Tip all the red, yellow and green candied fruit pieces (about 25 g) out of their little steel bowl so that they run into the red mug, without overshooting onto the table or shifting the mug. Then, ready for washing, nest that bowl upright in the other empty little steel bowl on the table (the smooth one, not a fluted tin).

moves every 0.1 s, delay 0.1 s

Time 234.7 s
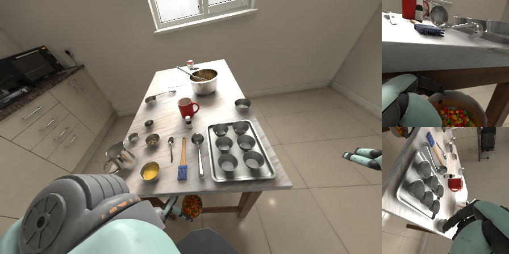C544 R573565284536579550419500559031t513510604i513569605m505537562e615540189 L475638287580559495495498400076t513507604i518418605m503421606e390574228 E546536

hold
hold
L499499498t500481503
L499500495
L498501493500504500500
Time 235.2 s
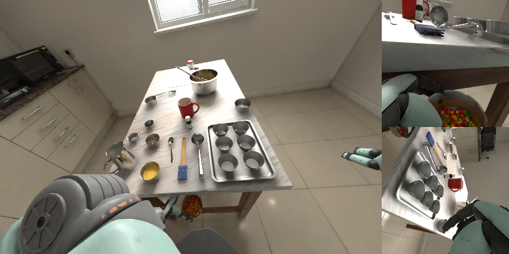C544 R573565284536579550419500559031t513510604i513569605m505537562e615540189 L475638287580559495495498400076t513507604i518418605m503421606e390574228 E546536

L497501491500508500500
L495500490500511500500
L494500489500512500500
L492500488500512500500
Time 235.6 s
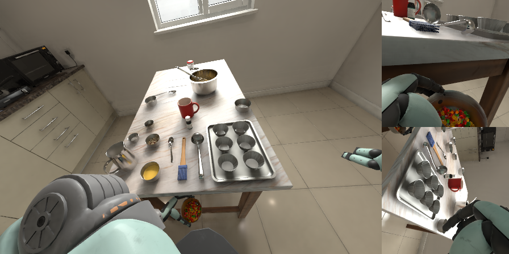C544 R573565284536579550419500559031t513510604i513569605m505537562e615540189 L474639283579559486484498401076t512507604i518418605m503421606e389572228 E546536

L490499487500513500500
L489499486500513500500
L488499486500513500500
L487498486500512500500
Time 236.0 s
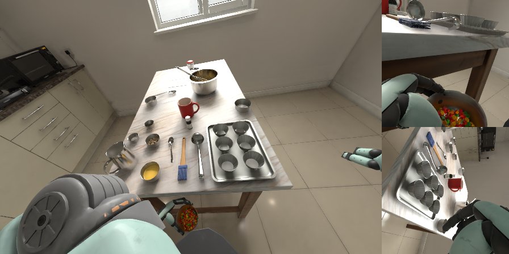C544 R573565284536579550419500559031t513510604i513569605m505537562e615540189 L470639277575559471465498406076t512507604i518418605m503421606e387568229 E546536

L487497486500511500500
L489498490500508500500
L493498493500505500500e496495506
L496498496500503500500
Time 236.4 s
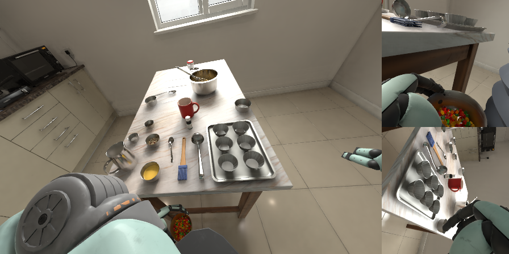C544 R573565284536579550419500559031t513510604i513569605m505537562e615540189 L465638271569560459450499413076t512507604i518418605m503421606e385564231 E546536

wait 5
L499499500
hold
hold
R499498499
R499493499e499500501 L500495499e501500496
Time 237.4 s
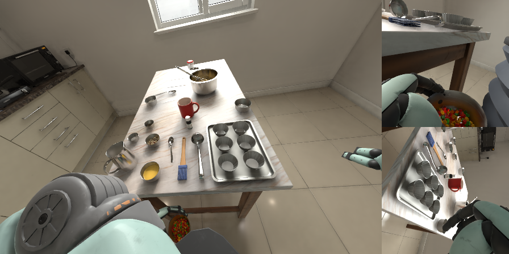C544 R573565284536579550419500559031t513510604i513569605m505537562e615540189 L464638270568560458449498414076t512507604i518418605m503421606e384563231 E546536

R498486499e497500501 L500488500501500499500e502496492
R498479498e495496500 L499482500e499491492
R498475498501500499500e494492500 L499477499t502481503e496487494
R499472499e493489501 L499472499e494482496
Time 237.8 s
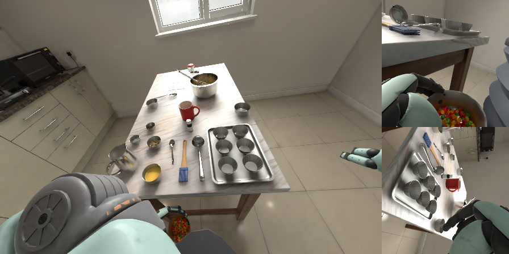C544 R575565285536579550419500559031t513510604i513569605m505537562e616545191 L466639273569559458448500414076t512507604i518418605m503421606e387567231 E546536

R499474499e493487500 L499474499e493482498
R499476500e493485499 L500476500e493484500
R500478500e493485499 L500478500e494485501
R500479499e494485498 L500478499e494484501
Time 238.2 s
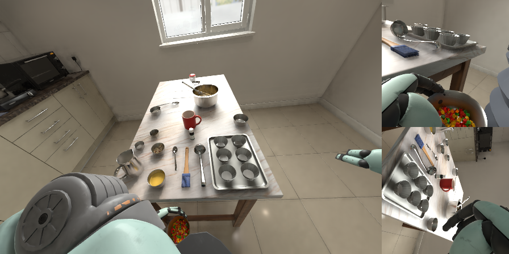C542 R580565290537578550419500559031t513510604i513569605m505537562e618551195 L471640278569559458448500415076t513507604i518418605m503421606e389571235 E546536

R500480499e494486499 L499478499e494484501
R500481500e494486499 L499480500e495485501
R500479500e494485500 L499479500e494484502
R499480499500500501500e494486500 L499479499e494484502
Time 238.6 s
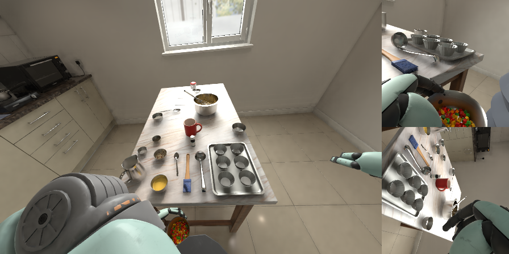C540 R585567294537578550420500560031t513510604i513569605m505537562e619555198 L475642282568559458448500415076t513507604i518418605m503421606e390575240 E546536

R500482500e495488500 L500481499e495485502
R500485500e494490501 L500484499e496487502
R500491500e494495500 L500489499499500500500e498491502
R500497500499500500500e497500501 Le499496501
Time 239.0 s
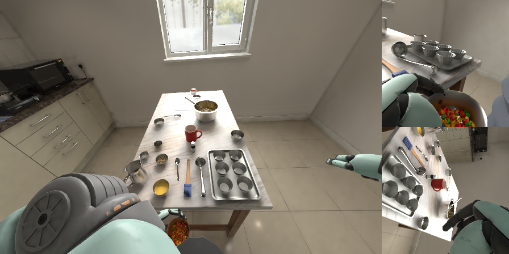C539 R588569297537579550420500560031t513510604i513569605m505537562e619559201 L479643285568559458448500415076t513507604i518418605m503421606e391577244 E546536

L499499500500500501500
hold
hold
hold
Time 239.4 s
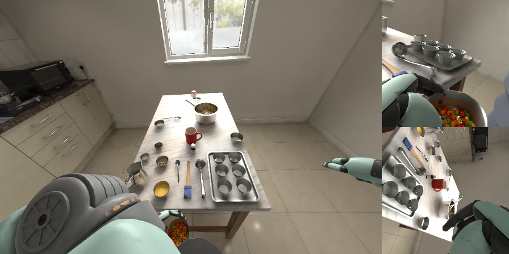C538 R589571297537579549420500560031t513510604i513569605m505537562e619561202 L479645285568560457448498415076t513507604i518418605m503421606e391579245 E546536

L500496504
L500494510
L500491519t500481503
R500498500 L500487529
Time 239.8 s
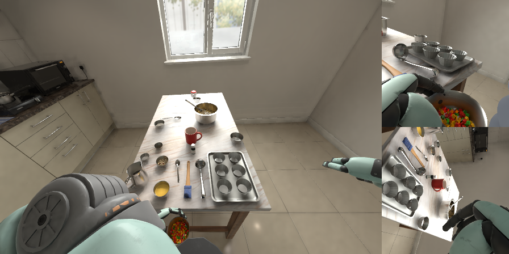C538 R589571297537579549420500560031t513510604i513569605m505537562e619561202 L479644288568560457448498415076t513507604i518418605m503421606e390579248 E546536

L500485537500501499500
L500484542
L499484544
L499484543
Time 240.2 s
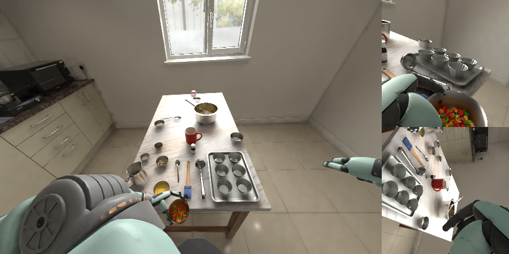C538 R589571297537579549420500560031t513510604i513569605m505537562e619561202 L479637306568559456446498416076t512507604i518418605m503421606e386578268 E546536

L498485543501499500500
L496485544501497500500
L494485543500496500500
L492485543500496500500
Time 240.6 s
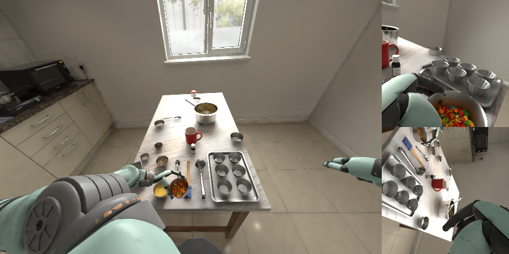C538 R589571297537579549420500560031t513510604i513569605m505537562e619561202 L478631326568559458448499414076t512507604i518418605m503421606e386577281 E546536

L491486543501495500500
L491486542501494500500
L492487542501493500500
L492488543501493500500
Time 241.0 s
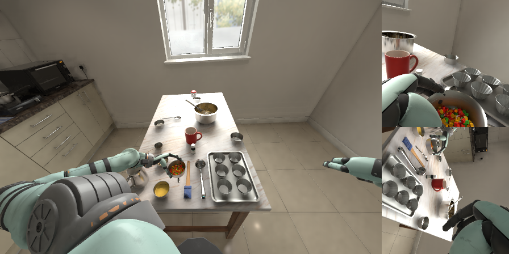C538 R589571297537579549420500560031t513510604i513569605m505537562e619561201 L475626343571559462454499411076t512507604i518418605m503421606e387577288 E546536

L491489543500493500500
L491489543500493500500e506495523
L491490543501493500500
L492491543501493502500
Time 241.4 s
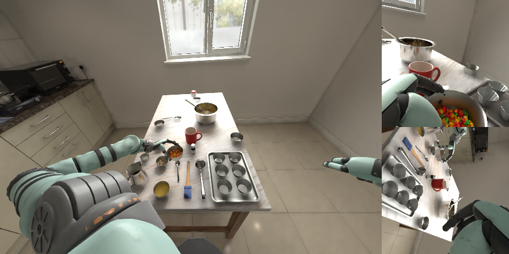C538 R589571297537579549420500560031t513510604i513569605m505537562e619561201 L471622363575559469463498407076t512507604i518418605m503421606e390576298 E546536

L494491543503494508500
L496492544505495513500
L500494544505495516500
L504496544505495517500
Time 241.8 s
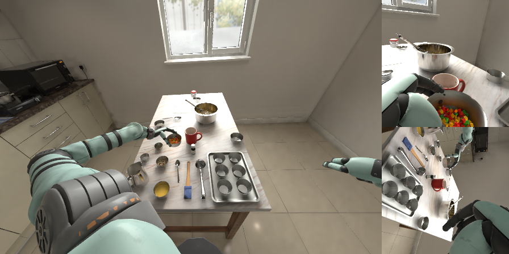C538 R589571297537579549420500560031t513510604i513569605m505537562e619561201 L469619386569569479472499404076t512507604i518418605m503421606e396566316 E546536

L508496543505497517500
L510496543505498517500
L511496541505499516500
L511496535505499514500
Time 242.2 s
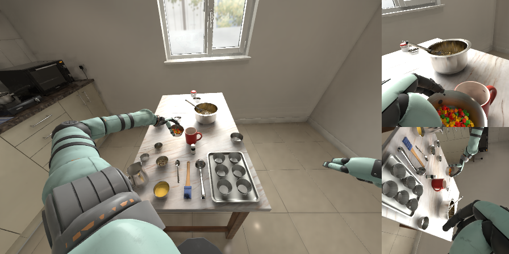C538 R589571297537579549420500560031t513510604i513569605m505537562e619561201 L471619404553584485475498403076t512507604i518418605m503421606e406558329 E546536

L508497524504499510500
L505498513502500506500
L503499505501500504500
hold
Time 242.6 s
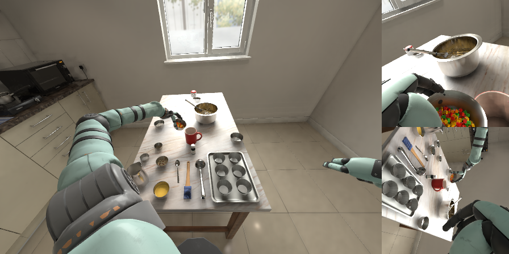C539 R589571297537579549420500560031t513510604i513569605m505537562e619561201 L475618416540591489476499403076t512507604i518418605m503421606e415559337 E546536

L500498498501500500500
hold
hold
hold
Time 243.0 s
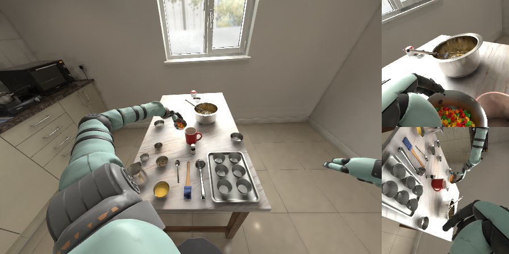C538 R589571297537579549420500560031t513510604i513569605m505537562e619561201 L475618417539591489476499403076t512507604i518418605m503421606e416559337 E546536

hold
hold
L499497497
hold
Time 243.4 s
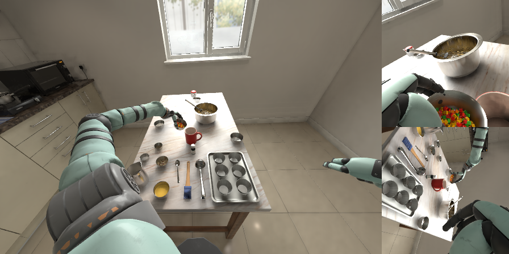C539 R589571297537579549420500560031t513510604i513569605m505537562e619561201 L475619417539591489476499403076t512507604i518418605m503421606e416559337 E546536

hold
hold
L502498498501500504500
L504497497502500507500
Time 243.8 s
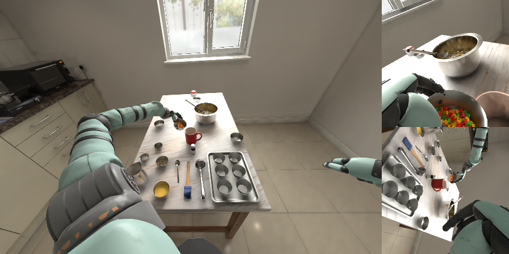C539 R589571297537579549420500560031t513510604i513569605m505537562e619561201 L475619416537592490476499403076t512507604i518418605m503421606e416558337 E546536

L506495497503500511500
L506495497503500515500
L507495496504500516500
L508496496504500517500
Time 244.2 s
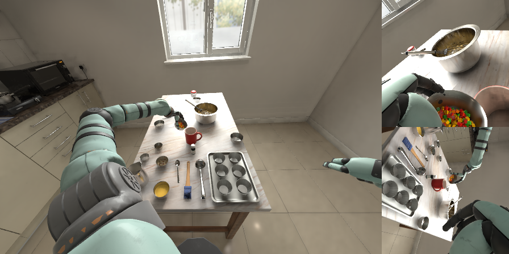C538 R589571297537579549420500560031t513510604i513569605m505537562e619561201 L477618416517598495476499403076t512507604i518418605m503421606e419555340 E546536

L509497497504500518500
L509497497505499518500
L509497496505499517500
L509498496504500517500
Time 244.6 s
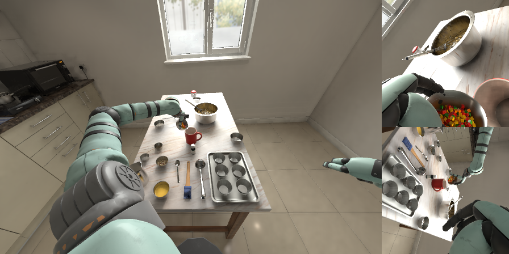C539 R589571297537579549420500560031t513510604i513569605m505537562e619561201 L480618415490600501478499403076t512507604i518418605m503421606e424557343 E546536

L509499496504500517500
L510499496504500517500
L509499496504500516500
L508500496504500515500
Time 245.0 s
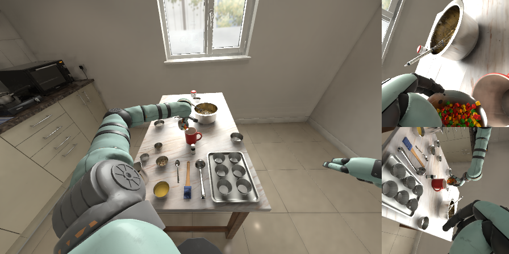C539 R589571297537579549420500560031t513510604i513569605m505537562e619561201 L483618414465594507478499402076t512507604i518418605m503421606e432561346 E546536

L508500496504500514500
L507500497503500513500
L506499497503500513500
L506499496504500513500
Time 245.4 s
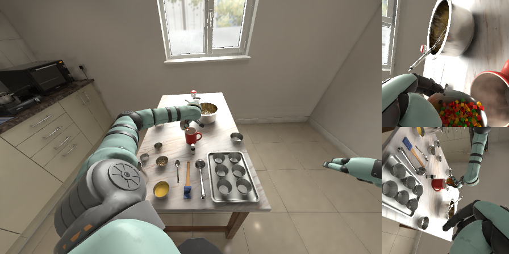C538 R588571297537579549420500560031t513510604i513569605m505537562e619561201 L485618414449585511478499402076t512507604i518418605m503421606e438565348 E546536

L506499497504500513500
L506498497503500513500
L506499497503500513500
L507499497503500512500t502481503
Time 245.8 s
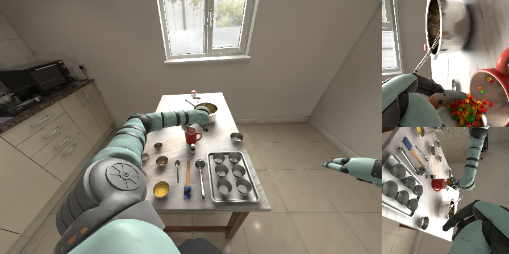C539 R588571297537579549420500560031t513510604i513569605m505537562e619561201 L488618413433573515478500402076t512507604i518418605m503421606e446569349 E546536

L506499496503500512500
L505499497504500513500
L505499497504501513500
L506499497503501512500
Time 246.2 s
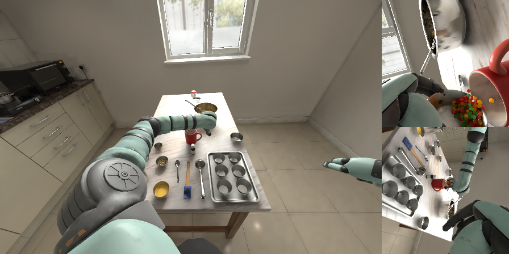C538 R588571297537579549420500560031t513510604i513569605m505537562e619561201 L490618413420558519478501402076t514507604i518418605m503421606e454573349 E546536

L506500497503500512500e520505499
L506501497503500513500t499481503m500506500
L506500497504500513500
L505501497504500512500
